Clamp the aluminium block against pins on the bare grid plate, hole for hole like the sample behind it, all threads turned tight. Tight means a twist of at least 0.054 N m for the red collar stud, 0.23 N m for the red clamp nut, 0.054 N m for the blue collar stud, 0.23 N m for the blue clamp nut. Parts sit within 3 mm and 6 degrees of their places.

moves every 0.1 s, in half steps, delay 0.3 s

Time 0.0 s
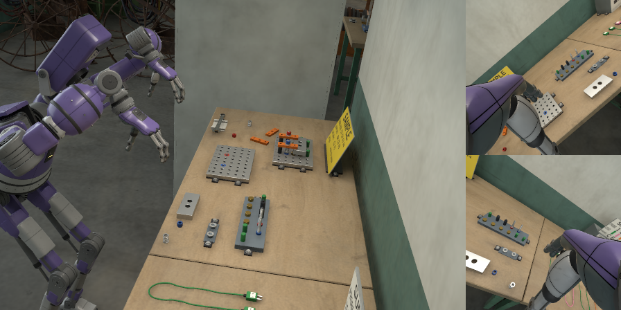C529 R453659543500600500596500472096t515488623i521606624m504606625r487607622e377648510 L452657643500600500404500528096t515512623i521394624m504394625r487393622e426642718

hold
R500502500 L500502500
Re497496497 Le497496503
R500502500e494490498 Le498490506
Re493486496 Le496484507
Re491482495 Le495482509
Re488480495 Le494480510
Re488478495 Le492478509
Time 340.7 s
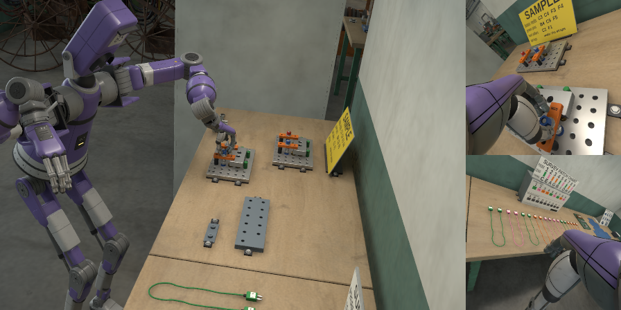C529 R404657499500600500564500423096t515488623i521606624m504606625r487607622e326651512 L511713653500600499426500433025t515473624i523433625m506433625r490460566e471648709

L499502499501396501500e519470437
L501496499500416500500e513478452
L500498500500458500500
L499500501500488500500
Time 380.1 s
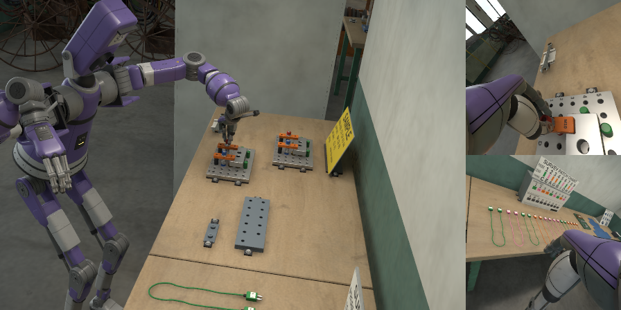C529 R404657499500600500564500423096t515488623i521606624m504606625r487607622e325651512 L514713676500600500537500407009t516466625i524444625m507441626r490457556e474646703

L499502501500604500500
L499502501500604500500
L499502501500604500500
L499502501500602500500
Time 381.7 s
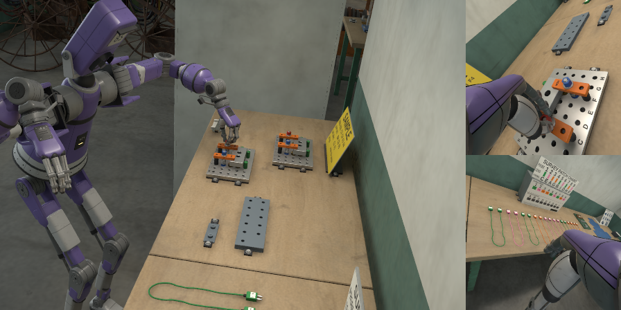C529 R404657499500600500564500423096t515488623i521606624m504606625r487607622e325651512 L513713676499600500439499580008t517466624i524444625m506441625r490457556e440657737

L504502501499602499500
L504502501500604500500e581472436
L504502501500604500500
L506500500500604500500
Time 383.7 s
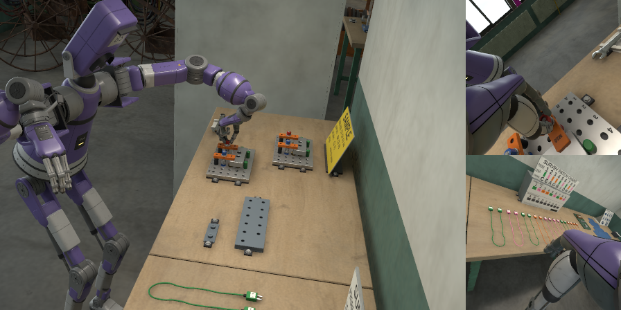C529 R404657499500600500564500423096t515488623i521606624m504606625r487607622e326651512 L514713676500600500595500468010t516467624i523443625m506440626r490457556e476648699

L501500501500398500500t500505500i500495500m500495500r500501501
L500500500500400500500i499493500m500495500r500502505
L500498500500400500500i499493500r500501505e463502563
L499500501500398500500i500497500r500501505
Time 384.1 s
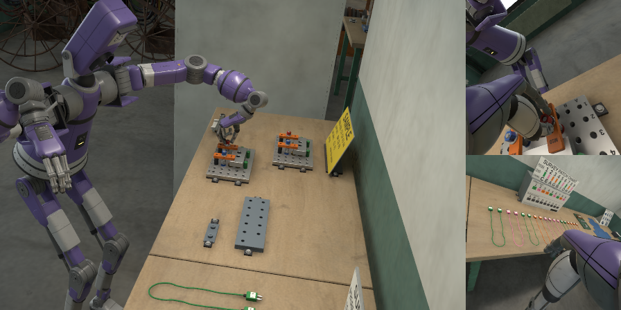C529 R404657499500600500564500423096t515488623i521606624m504606625r487607622e325650512 L514714676500600500598500522017t516470625i524439625m506437626r490457556e474649703

L499500501500398500500m500500499r500501505
L499500501499398499500r500501505
L500498500500398497500
L499498501501398499500
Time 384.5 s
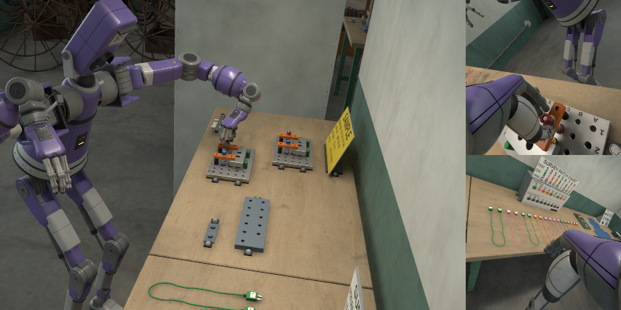C529 R404657499500600500564500423096t515488623i521606624m504606625r487607622e325651512 L514714676499600501563500578025t515473625i523433625m506433626r490459562e468650714

L499500501499400499500
L500500500499402499500
L499500499499408499500e440522532
L500498497500416497500
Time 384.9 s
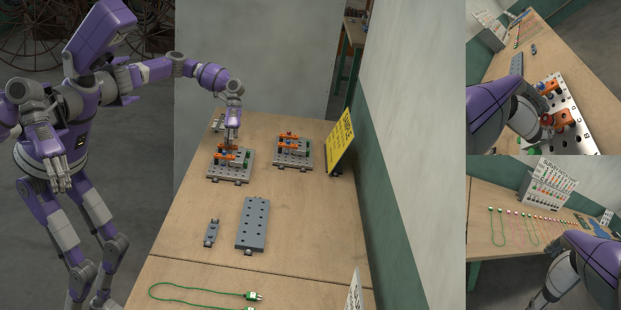C529 R404657499500600500564500423096t515488623i521606624m504606625r487607622e325651512 L514714676499600501490499599025t515473625i524433625m506433625r490459566e452653730

L499500499500418500500
L500502500499418501500e485506505
L500500500500416500500
L501498501501414499500
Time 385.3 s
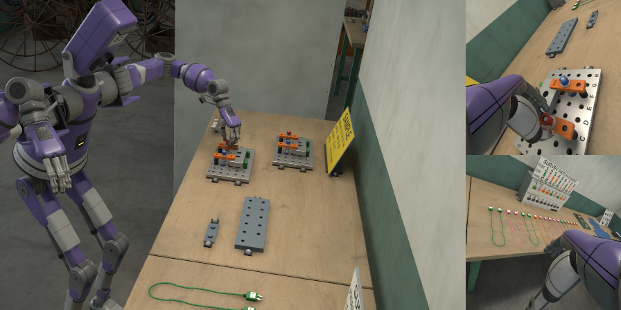C529 R404657499500600500564500423096t515488623i521606624m504606625r487607622e326651512 L513714676500600501424499565025t515473625i524433625m506433625r490459566e438658738

L501500499500408500500
L501500499500404500500
L503500500501400499500
L503500500503396500500e584468441
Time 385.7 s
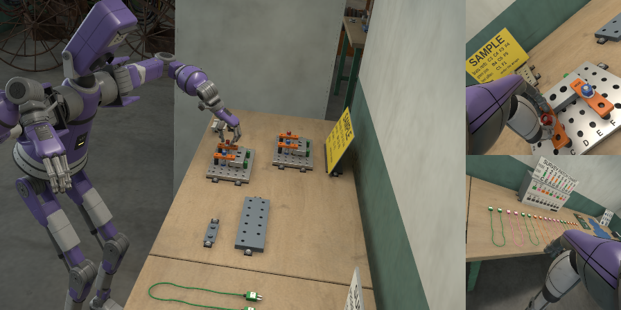C529 R404657499500600500564500423096t515488623i521606624m504606625r487607622e326651512 L513714676499600500401499514025t515473625i524433625m506433625r490459566e439658738

L501502501501394501500
L501500501501396501500e578468427
L499502501503398503500
L500496500501396501500
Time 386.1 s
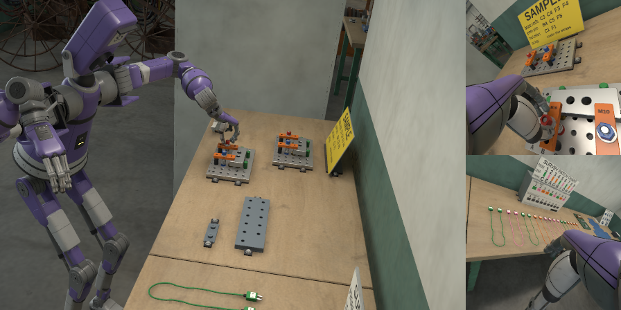C529 R404656499501600500564500423096t515488623i521606624m504606625r487607622e325650512 L514713676500600499419500442025t515473625i524433625m506433625r490459566e454653729

L499500499501396501500e546496436
L500502500501398501500
L501500499501400501500e530494449
L499500499501428501500
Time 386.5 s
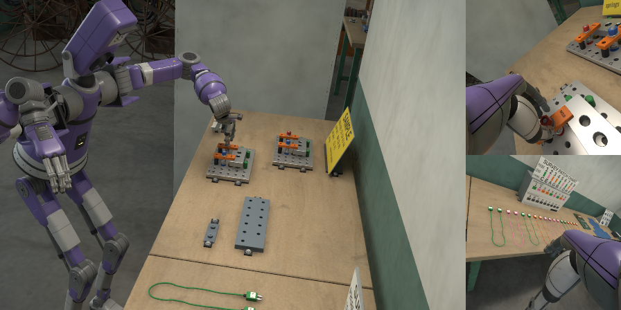C529 R404657499500600500564500423096t515488623i521606624m504606625r487607622e325651512 L514713676500600499484499401025t515473625i524433625m506433625r490459566e468649713

L500498500500472500500e506492487
hold
L500500500
hold
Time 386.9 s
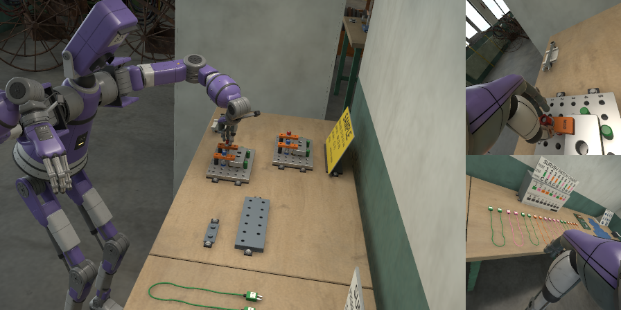C529 R404657499500600500564500423096t515488623i521606624m504606625r487607622e326651512 L514714676500600500543501410025t515473625i524433625m506433625r490459566e474648703

hold
L499498499t500495500i500504500m501503500
Lt500494500i500505500m501504500
L500498500500502500500i500505500m500504500
L500500500500504500500t499495500i500505500m500505500
L499500501500506500500t499500500i500505500m500505500
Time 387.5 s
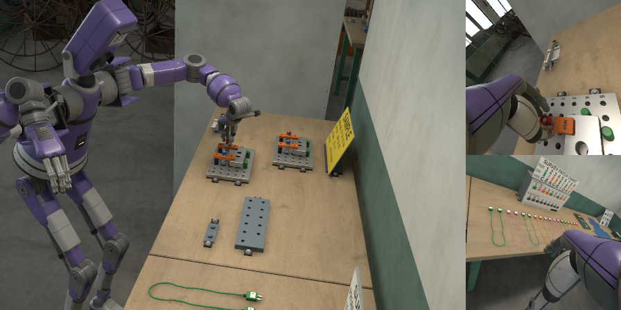C529 R404657499500600500564500423096t515488623i521606624m504606625r487607622e325651512 L513714676500600500543500410023t516472625i524434625m506434625r490459566e474647703

L499500501500512500500i500506500m500505500
L500500500500546500500t500494498i500501499m500500499
L501500499500584500500t501487496i499502498m500501498r500500498
L500500500500600500500t501482495i499504498m499504498r500500497e472494547
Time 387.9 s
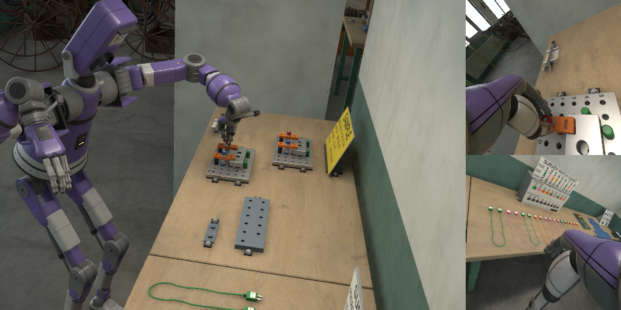C529 R404657499500600500564500423096t515488623i521606624m504606625r487607622e325651512 L513713676500600500540500408014t515469625i524441626m507440625r490459566e474647703

L499500501500600500500m499506498
L497500503500600500500t500486496r500500497
L497500503500604500500i499505498r500500497
L499500504500604500500t499486495
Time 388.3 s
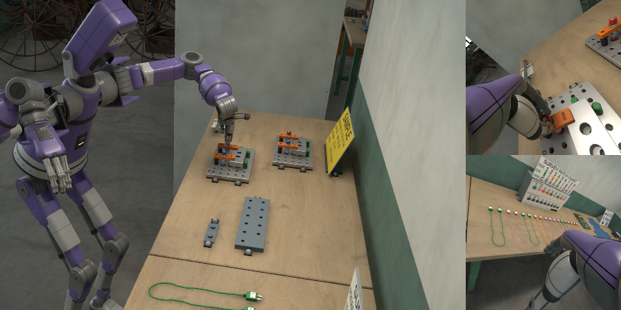C529 R404657499500600500564500423096t515488623i521606624m504606625r487607622e325651512 L514713676500600500488500401010t516466624i523442625m506440625r490459564e470646710

L499500504500604500500r500500497
L499500504497604500500
L500500503497600500500
L502500504499600499500t498487495r500499498e427532540
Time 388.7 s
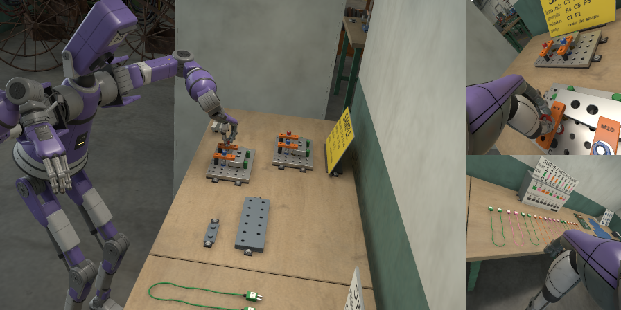C529 R404657499500600500564500423096t515488623i521606624m504606625r487607622e325651512 L513713676500600500423500437009t517465624i524442625m506440625r490459561e458650725

L502500504499598499500
L502500504499592499500
L502500504499588499500r500499499
L503500503499582501500
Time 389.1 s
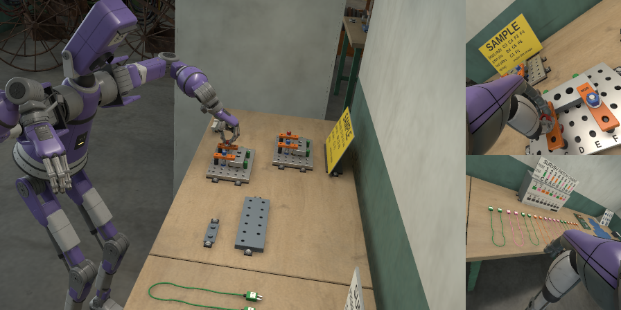C529 R404657499500600500564500423096t515488623i521606624m504606625r487607622e325651512 L513714676499600501402499518009t517465624i524442625m506440625r490459558e439659738

L504500501499580501500
L504500501497584500500
L503500503497590500500
L503500500500598500500
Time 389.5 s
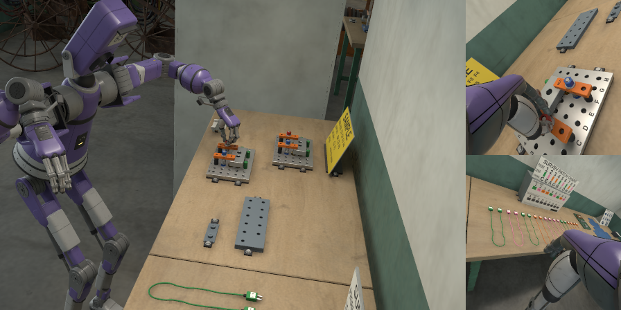C529 R404657499500600500564500423096t515488623i521606624m504606625r487607622e325651512 L513714676500600501428499569009t516465624i524442625m506440625r490458556e438658738

L503500500500602500500
L503500500499602501500t497487496m500506497r500499499
L504500498499604501500
L503500497501602501500e572486422
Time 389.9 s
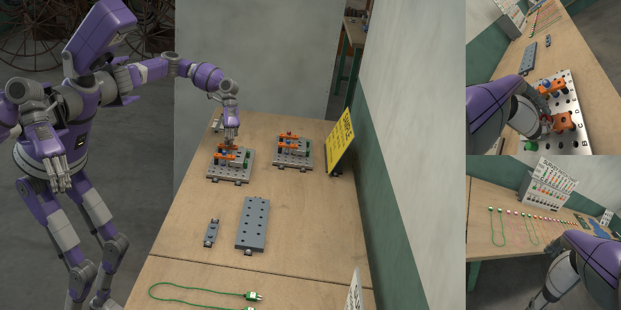C529 R404657499500600500564500423096t515488623i521606624m504606625r487607622e325651512 L513714676500600501488499599009t516465624i524442625m506440625r490458556e449655732

L501500496501604501500
L501498496501602501500e556490422
L501500496501604501500
L500500497501602501500
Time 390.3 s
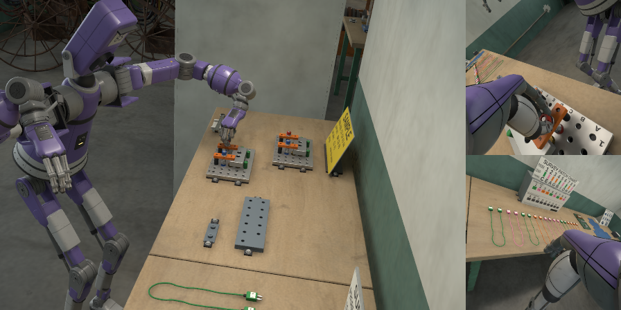C529 R404657499500600500564500423096t515488623i521606624m504606625r487607622e325651512 L513714677501600500562500579009t515465624i524442625m506440624r490457555e465651718

L498500496501604501500e523488453
L498500496500598503500
L498498496500564503500
L497498497501524501500
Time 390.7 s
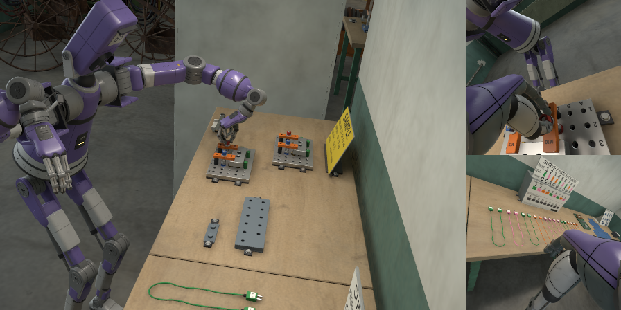C529 R404657499500600500564500423096t515488623i521606624m504606625r487607622e325650512 L513714677501600500599499513009t515466624i524443624m506440624r490457555e474650704

hold
hold
L497500497500496500500t499492498i500502500m500503499
L497500497500494500500t500499500i500501500m500501500
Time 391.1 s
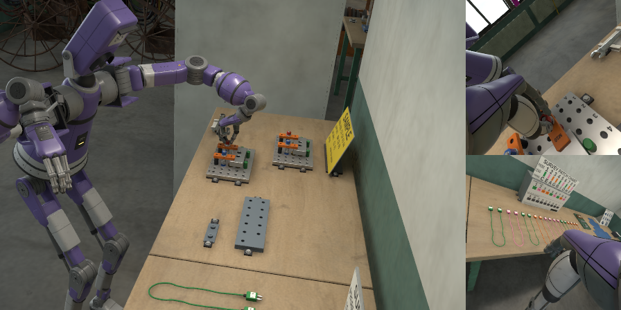C529 R404657499500600500564500423096t515488623i521606624m504606625r487607622e325651512 L514714676500600500594500465009t515466624i524443624m506440624r490457555e476648699

L497498497500494500500t500501500i500499500m500499500
L499500499499488501500t500501500i500498500m500498500
L499500499499452501500t499501500i500497500m500497500
L499500499500416500500t499502500i500497500m500497500e494506519
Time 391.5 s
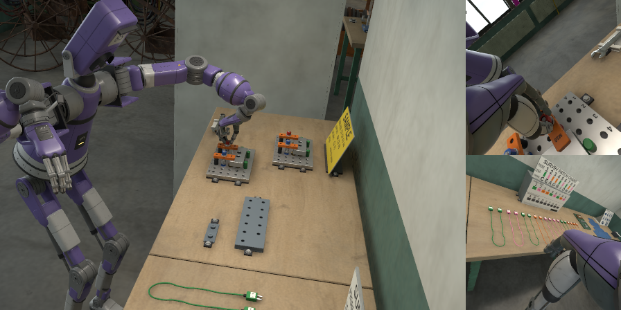C529 R404657499500600500564500423096t515488623i521606624m504606625r487607622e325651512 L513714676500600500594500467011t515467625i524443625m506440625r490457555e476648700

L500500500500398500500t499506499i500494500m500496500r500502503
L501500501500396500500t500505499i500494500r500501505
L500500503500396500500t500503500r500501506e463504563
L500500500500398500500r500501506
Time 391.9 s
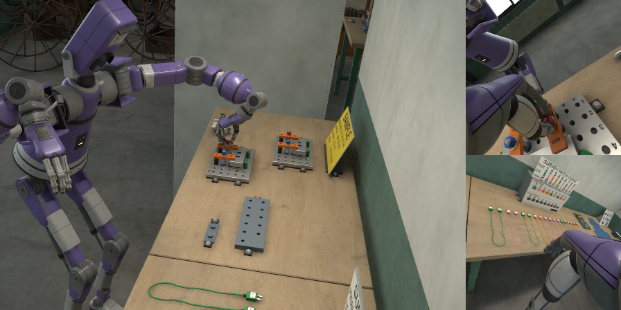C529 R404657499500600500564500423096t515488623i521606624m504606625r487607622e325651512 L513714676500600500600500500016t515469625i524439625m506437625r490457555e475649702

L500500500500398500500r500501505
L499500501499396499500m500499501r500501504
L499498501499398499500
L499498501499398499500
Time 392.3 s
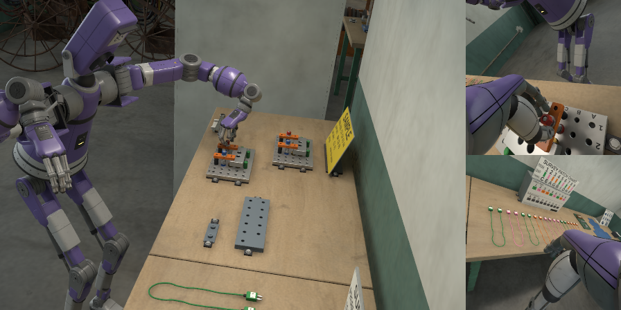C529 R404657499500600500564500423096t515488623i521606624m504606625r487607622e325650512 L513714676500600501562499578025t515474625i524433625m506434625r490459563e464651719

L500500500499398499500
L499500499499400499500
L499498499499408499500e441520530
L500498497499416499500
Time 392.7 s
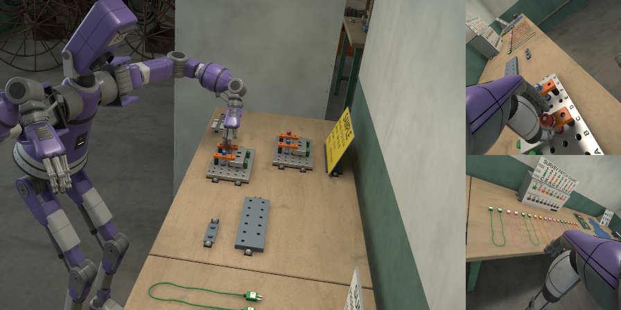C529 R404657499500600500564500423096t515488623i521606624m504606625r487607622e325650512 L513714676499600501489499599026t515474625i524433625m506433626r490460566e447655733

L500500497500418500500
L500500500500416500500
L500500500500416500500
L501500501500412500500
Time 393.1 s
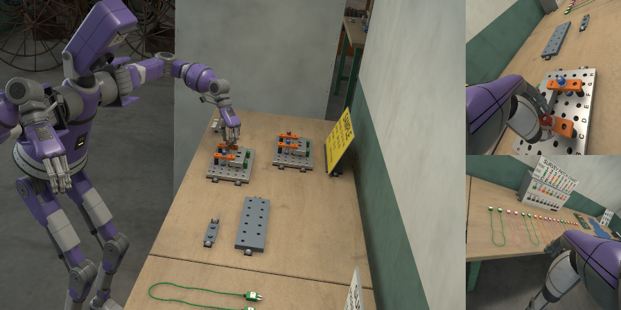C529 R404657499500600500564500423096t515488623i521606624m504606625r487607622e326651512 L513714676500600500435500576026t515474625i524433625m506433626r490460566e439657738

L503500500501406499500
L503500500501402499500
L501500499500400500500e574482456
L501500499500396500500e583474440
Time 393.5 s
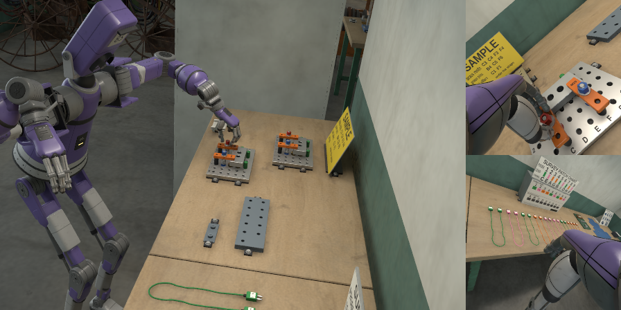C529 R404657499500600500564500423096t515488623i521606624m504606625r487607622e326651512 L513714676499600500401499512026t515474625i524433625m506433626r490460566e442656736

L501500501503394500500
L501502501501396501500e576478426
L500502500501398501500
L500498500501398501500
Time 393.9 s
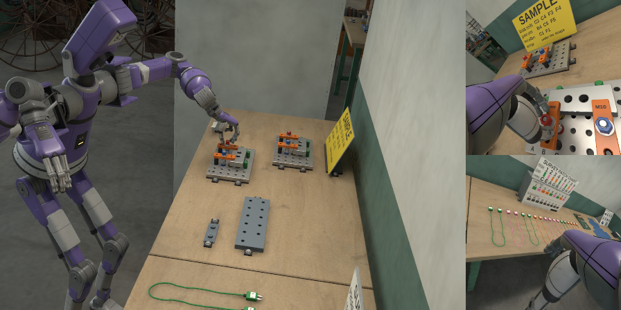C529 R404657499500600500564500423096t515488623i521606624m504606625r487607622e325650512 L513713676500600499420499440026t515474625i524433625m506433626r490460566e458652724

L499500499500396503500e546496436
L500500500500396503500
L500500500501400501500e530484449
L500500500501426501500e520472459
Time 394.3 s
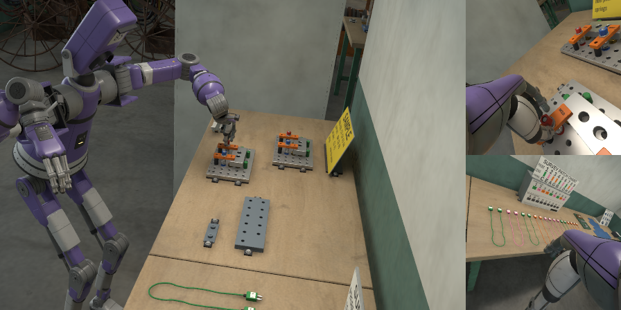C529 R404657499500600500564500423096t515488623i521606624m504606625r487607622e325650512 L513714676501600499476500403026t515474625i524433625m506433626r490460566e468650713

hold
L500498500500496500500
L499500501500500500500
L500500500
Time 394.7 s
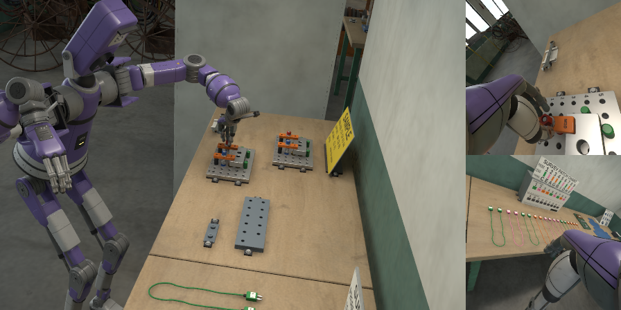C529 R404657499500600500564500423096t515488623i521606624m504606625r487607622e325650512 L513714676500600500544500410026t515474625i524433625m506433626r490460566e474647703

Lt500497500m500502500
Lt500493500i500503501m500506500
hold
L500500500500502500500t500494499i500505500m501506499
L500500500500504500500t500499500i500507500m501506500
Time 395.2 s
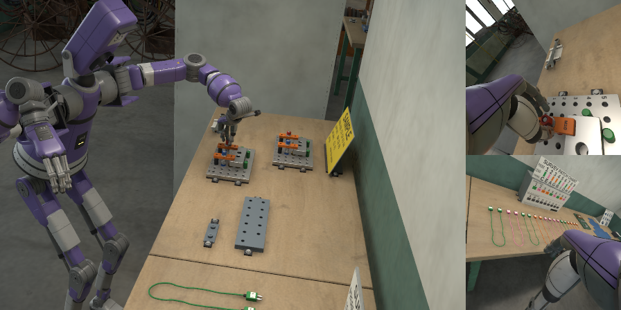C529 R404657499500600500564500423096t515488623i521606624m504606625r487607622e325650512 L513714676500600500546500411024t515472625i524433625m506434626r490460566e474647702

L500500500500506500500i500506500m500503500
L500500500500506500500i500506500m500500499
L500502500500534500500t500495499i499502499m500503499
L500502500500574500500t501489497i499503498m500506498r500500498
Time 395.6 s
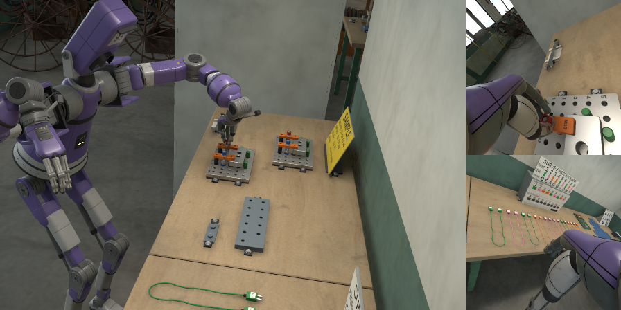C529 R404657499500600500564500423096t515488623i521606624m504606625r487607622e325650512 L513714676500600500544500410013t515468625i524440626m507440626r490460566e474647702

L500500500499598499500t501487496i499504498m499507498r500500497
L499500501499604499500t500487496i499505498m499507497r500500497e466498556
L499500501500602500500t499486495m499508496r500500497
L500500500500600500500t499485495i499505498r500500497
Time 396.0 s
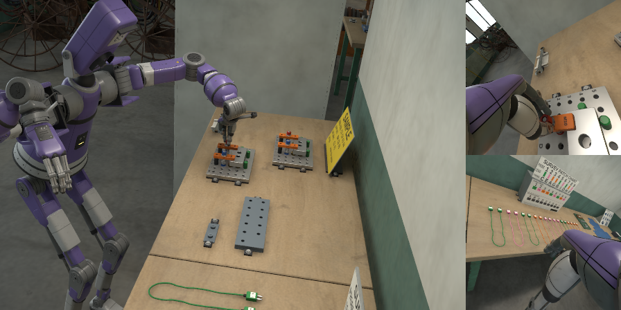C529 R404657499500600500564500423096t515488623i521606624m504606625r487607622e325650512 L513714676500600500517500402011t516468625i524442625m507441626r490459566e473646706

L500500500500604500500r500500497
L499500501499604499500t498486495r500500497
L499500501499602499500r500499497
L500500503500602500500
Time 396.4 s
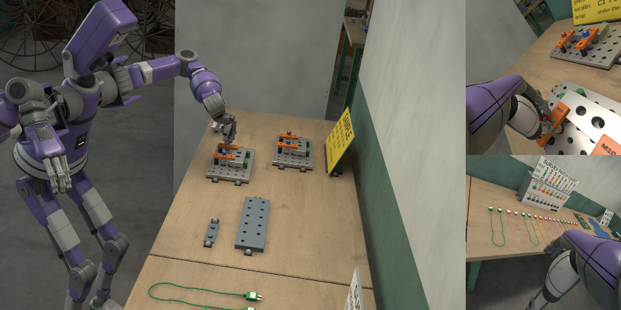C529 R404657499500600500564500423096t515488623i521606624m504606625r487607622e325651512 L513714676500600500443500418009t517466624i524442625m506442625r490459561e463648719

L500500503500600500500
L500500503497598500500t498486496r500499498
L500500503497596500500
L500500503497588500500
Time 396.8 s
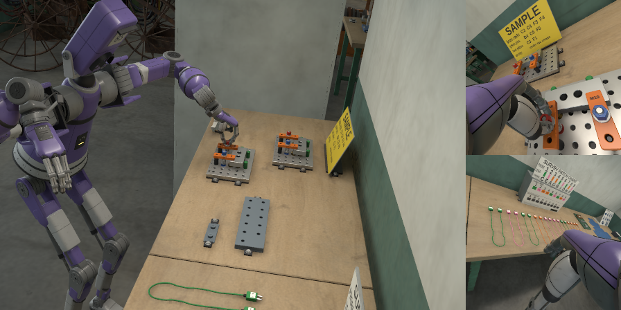C529 R404657499500600500564500423096t515488623i521606624m504606625r487607622e325651512 L513714676499600501401500483009t516466624i524442625m506441625r490459558e446655734

L501500501499582501500
L503500503499580501500t497487495r500499500
L501500501497582500500
L503500500497588500500
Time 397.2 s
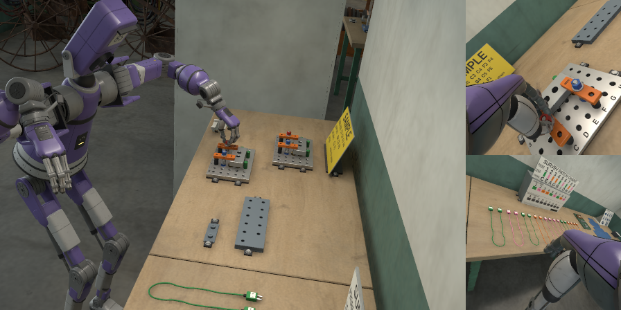C529 R404657499500600500564500423096t515488623i521606624m504606625r487607622e325651512 L513714676500600501419499559009t516466624i524442625m506441626r490458556e438658738

L503500500500592500500
L503500500500598500500
L503498500500602500500
L503498500500602500500e578478433
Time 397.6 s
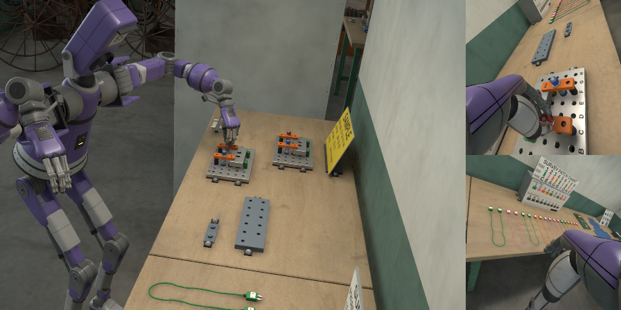C529 R404657499500600500564500423096t515488623i521606624m504606625r487607622e325651512 L513714676500600500463500593009t515466624i524442625m506441625r490457556e444656735

L501500499501602501500
L501498499501604501500
L501498499501604501500e562488418
L501500499501602501500
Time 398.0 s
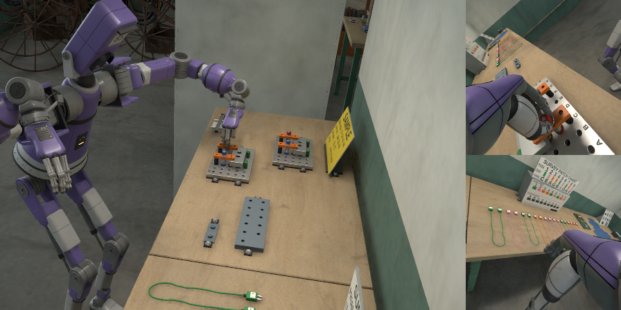C529 R404657499500600500564500423096t515488623i521606624m504606625r487607622e325651512 L513714676501600500537500593009t515466624i524443625m506441625r490457556e459652724

L500498497503602500500
L500498497503604500500e528490447
L500500497503604500500
L500498497501580501500
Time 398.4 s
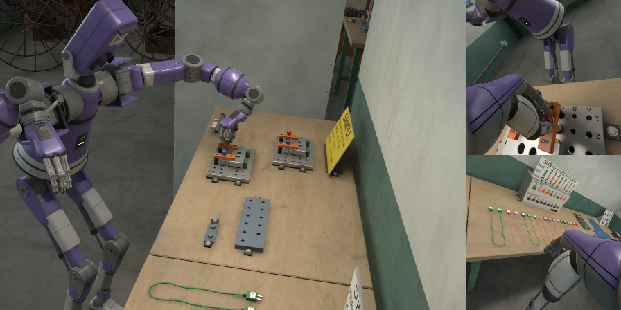C529 R404657499500600500564500423096t515488623i521606624m504606625r487607622e325650512 L513714676501600499592500540009t515466624i524443625m506441625r490457556e472650707

L500498497501540501500
hold
hold
L499498499501498499500t498489497i499503500m500506498
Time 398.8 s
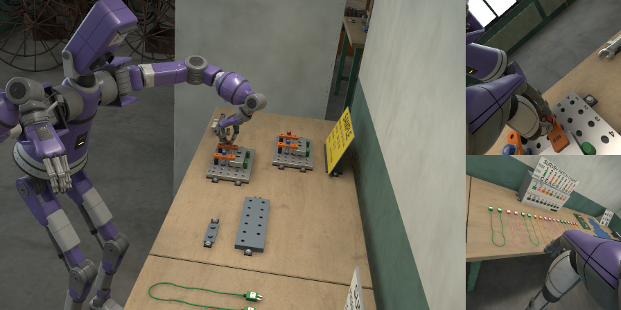C529 R404657499500600500564500423096t515488623i521606624m504606625r487607622e325650512 L513714676500600499595500470010t515467624i524443625m506441625r490457556e476648700

L499498499501494499500t499496499i500501500m500502499
L499498499500494500500t500501500i500499500m500499500
L499500499500488500500t500501500m500499500
L499500499501452501500t500501500i500498500m500498500e499504504
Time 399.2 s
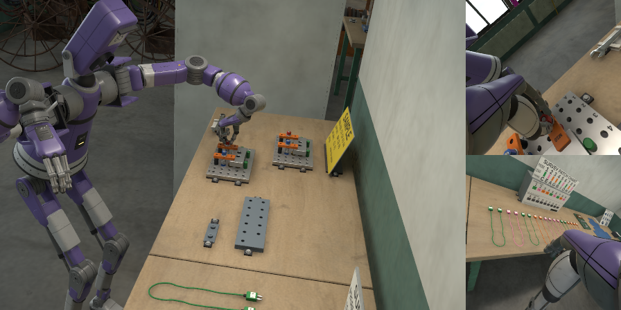C529 R404657499500600500564500423096t515488623i521606624m504606625r487607622e325650512 L513714676500600500594500467010t515467624i524443625m506441626r490457556e476648700

L500500500501416501500t500502500i500497500m500498500
L501500501500400500500t500505500i500494500m500494500r500501502e481506537
L500500500500396500500i500493500r500501505
L500498500500396500500t500502500i500495500r500503506
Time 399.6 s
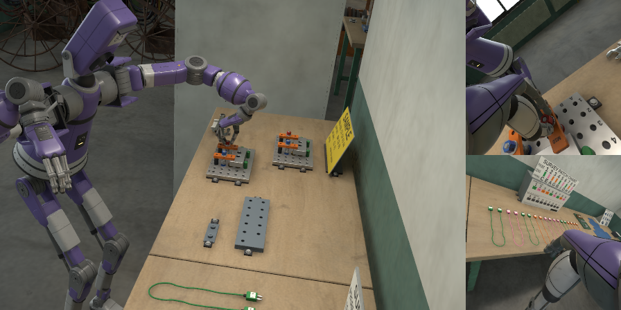C529 R404657499500600500564500423096t515488623i521606624m504606625r487607622e325651512 L513714676500600500600500501015t515470625i524440625m506439626r490457556e475649701

L499500501500396500500r500502506
L499500501499396499500r500501505e438502582
L500500500499396499500
L500500500499396499500r500500502
